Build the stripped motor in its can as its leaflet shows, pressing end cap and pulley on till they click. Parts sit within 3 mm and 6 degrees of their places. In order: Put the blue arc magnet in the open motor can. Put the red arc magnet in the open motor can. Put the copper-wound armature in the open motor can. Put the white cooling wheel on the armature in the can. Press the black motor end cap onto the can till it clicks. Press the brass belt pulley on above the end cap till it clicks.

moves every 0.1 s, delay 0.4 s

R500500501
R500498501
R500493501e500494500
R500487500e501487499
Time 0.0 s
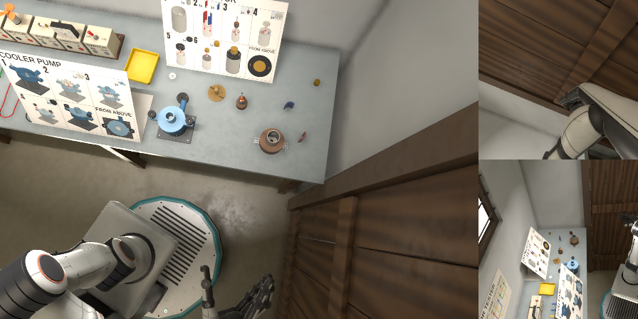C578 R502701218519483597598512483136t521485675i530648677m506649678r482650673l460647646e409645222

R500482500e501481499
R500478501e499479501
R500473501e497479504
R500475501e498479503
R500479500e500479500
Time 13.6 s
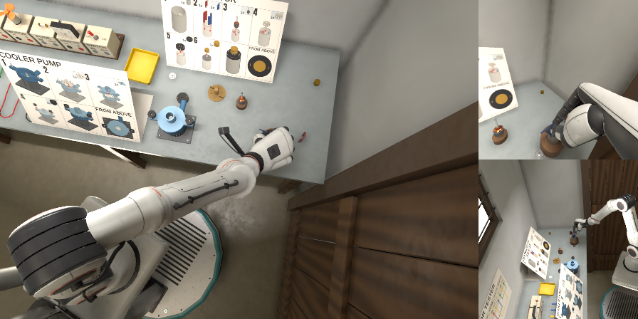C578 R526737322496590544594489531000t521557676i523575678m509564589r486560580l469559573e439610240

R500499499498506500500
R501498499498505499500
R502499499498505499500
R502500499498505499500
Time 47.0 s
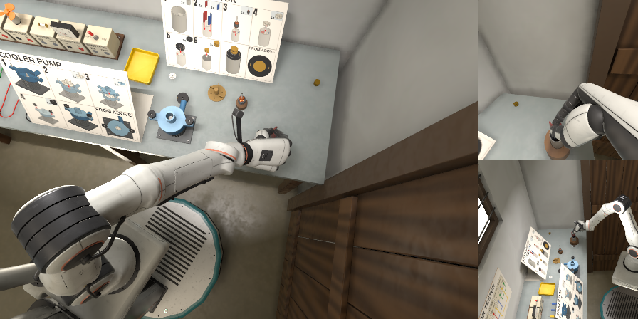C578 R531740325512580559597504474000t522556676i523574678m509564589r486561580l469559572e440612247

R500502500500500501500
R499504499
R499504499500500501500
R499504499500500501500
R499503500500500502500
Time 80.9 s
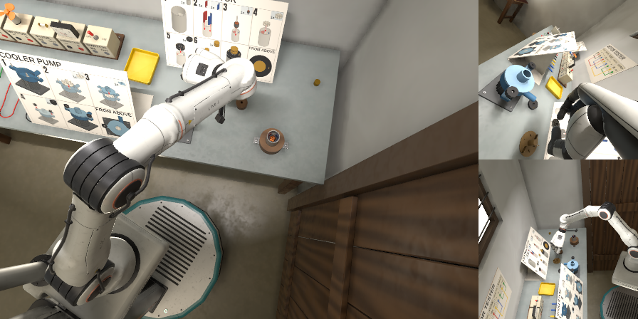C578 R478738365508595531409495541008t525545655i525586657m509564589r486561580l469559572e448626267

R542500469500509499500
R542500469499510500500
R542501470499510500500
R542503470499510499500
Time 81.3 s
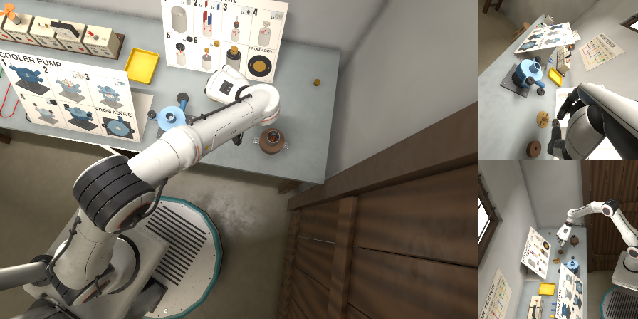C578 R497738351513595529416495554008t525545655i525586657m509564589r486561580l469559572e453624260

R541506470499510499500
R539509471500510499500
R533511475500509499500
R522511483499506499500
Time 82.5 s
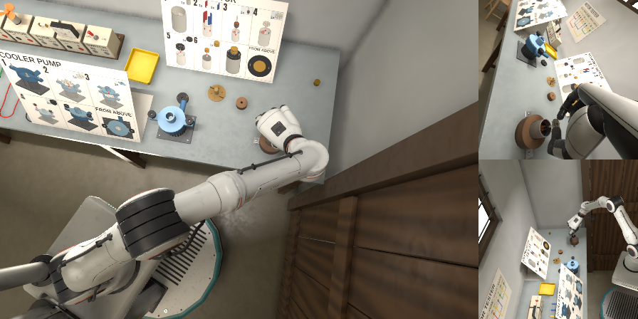C578 R533744326520595524435495576008t525545655i525586657m509564589r486561580l469559572e467630250

hold
R498499500
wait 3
R499501500
R499502501
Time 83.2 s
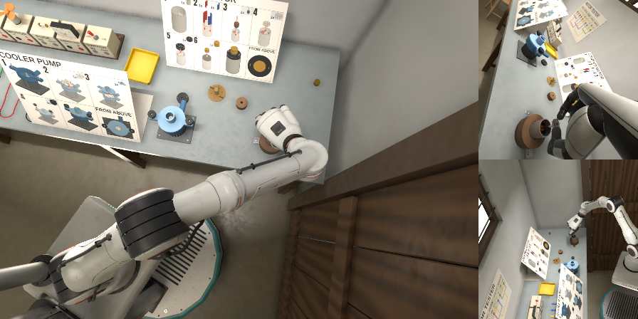C578 R532744327521595524435495576008t525545655i525586657m509564589r486561580l469559572e466629250

R500503502
R501503502t499507497
R500504501
R499504500
R499505500
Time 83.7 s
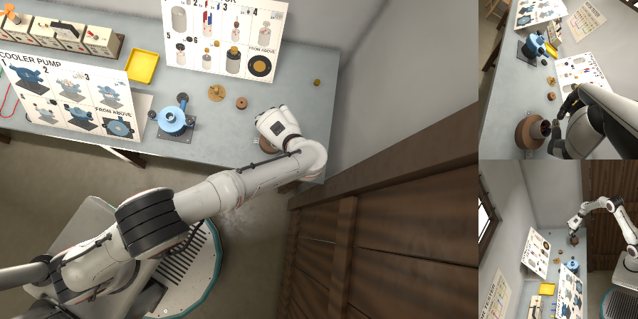C578 R532745327521595524435495576008t525545655i525586657m509564589r486561580l469559572e467630250

R499505500
R499499499
R499498499
hold
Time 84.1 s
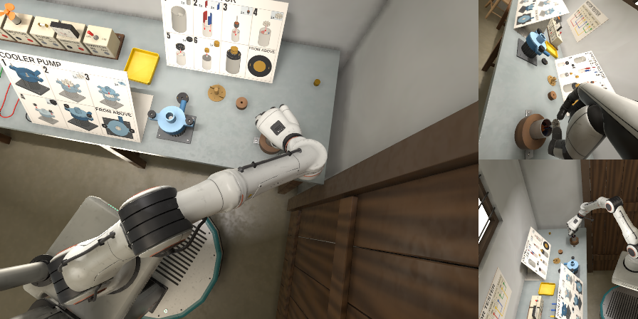C578 R533747328521595524435495576008t523545655i525586657m509564589r486561580l469559572e468631251

hold
hold
hold
R500498499t502506498i501493497
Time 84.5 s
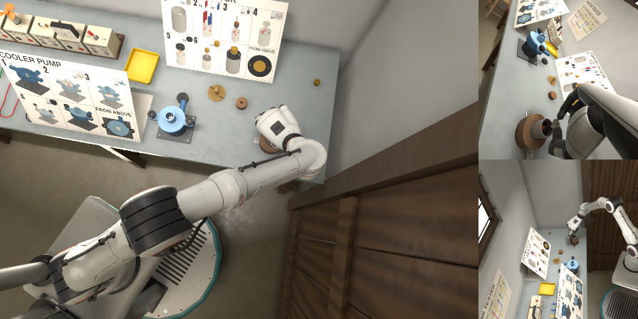C578 R533747328521595524435495576008t523546655i525586657m509564589r486561580l469559572e468631251

R501497498
R501497498
hold
hold
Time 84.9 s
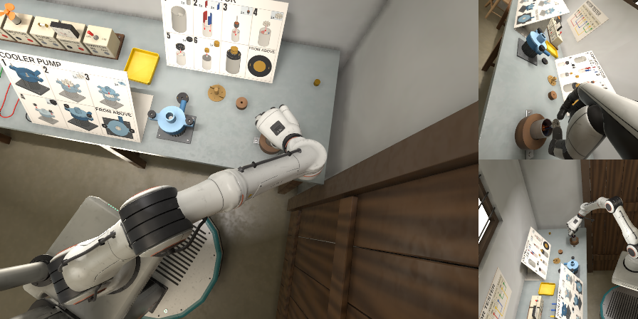C578 R533747328521595524435495576008t523546655i525586657m509564589r486561580l469559572e468631251

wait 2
R499499499
R498499498
R498500498
R499501499
R500502499
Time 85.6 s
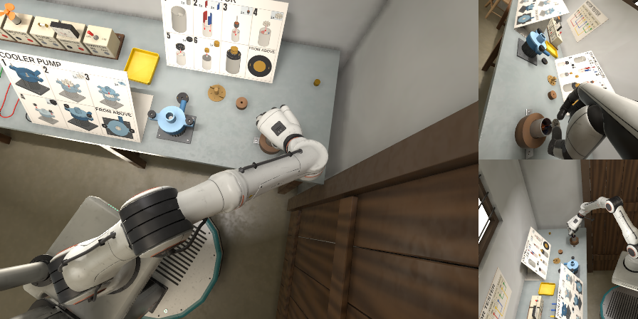C578 R533747327521595524435495576008t524545655i525586657m509564589r486561580l469559572e468631251

R499503499
R499503499
R499504500
R499504500
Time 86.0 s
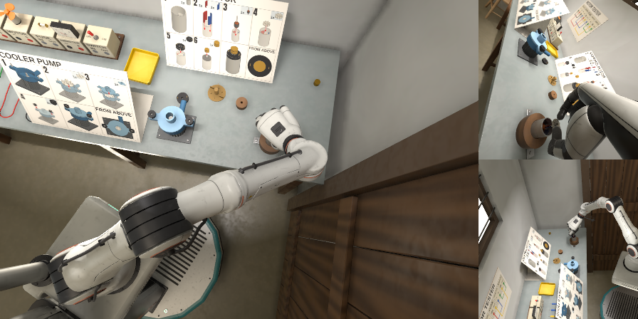C578 R533748327521595524435495576008t524545655i525586657m509564589r486561580l469559572e468631251

R499504500
R499504499
R499505499
R499505499
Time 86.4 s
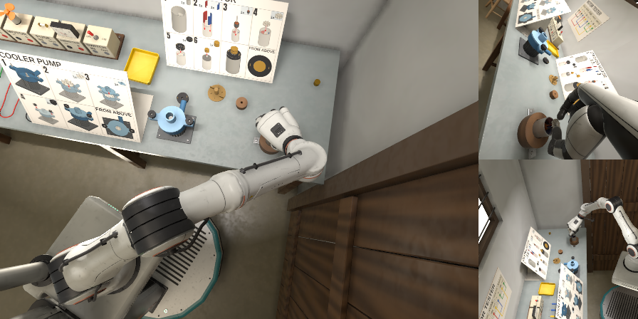C578 R533750327521595524435495576008t524545655i525586657m509564589r486561580l469559572e469632251

R499505500
R499505500
R499504499
R499504499
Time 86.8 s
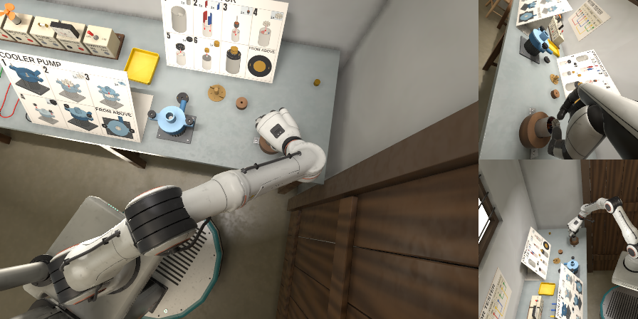C578 R533753327521595524435495576008t524545655i525586657m509564589r486561580l469559572e469633251

R499504499
R499505500
R499499500
hold
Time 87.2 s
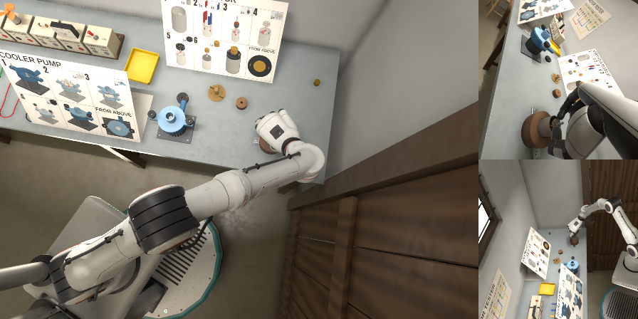C578 R533755327521595524435495576008t524545655i525586657m509564589r486561580l469559572e470634252

hold
hold
hold
hold
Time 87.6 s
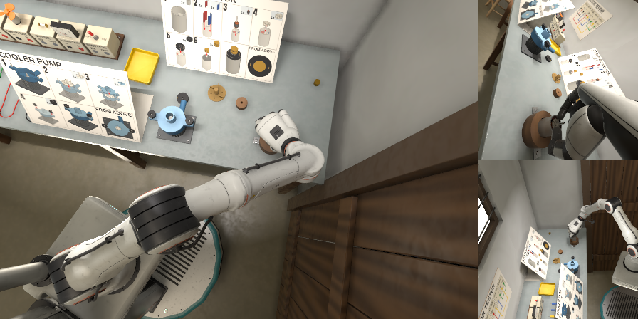C578 R533755327521595523435496576008t524545655i525586657m509564589r486561580l469559572e470634252

hold
R499498499t501505498i501495498
Rt500502499i500498499
R500498500t500499500i500501500
Rt500498500i500502500
hold
Rt500499500i500502500m500499505r500499502l501498503
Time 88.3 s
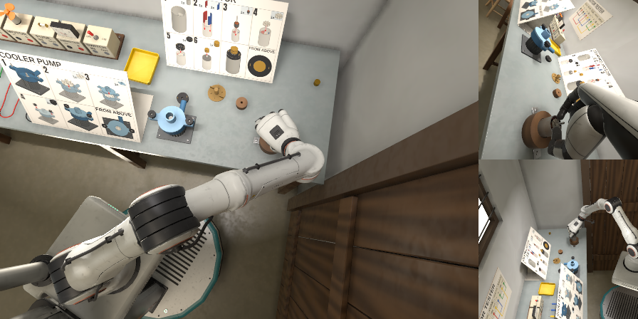C578 R533755327521595523435495576008t524545655i525586657m509564589r486561580l469559572e470634252

R499498499t501501500m500499508r500500505l501497508
R499491499m500500508r500498506l500499506
R499483499m499500509r500495506l500499503
R499477499m499499507r500496506l501500502
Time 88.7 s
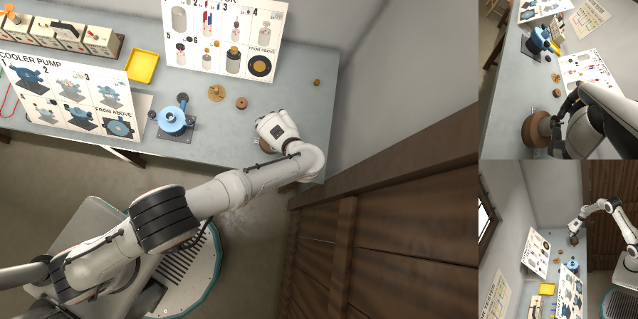C578 R533754327521595524435495576011t524544655i525588657m509563592r486560581l469558574e470634252

R499476499m500499505l501500502
R500476500m500500503r500500503l501500502
R499479500r500500503l500500502
R499487500l500500502
